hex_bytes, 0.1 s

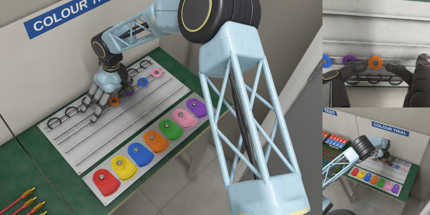R -128 932 693, -1 100 -3, -72 -3 -69, 45, tips 0 -35 158, 30 116 165, 0 33 161, -30 116 164. Camera 951, 5 81 58, 100 -6 0

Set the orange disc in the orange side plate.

7FC7FA804800800800B3580080080080080080080080080080080D7FC
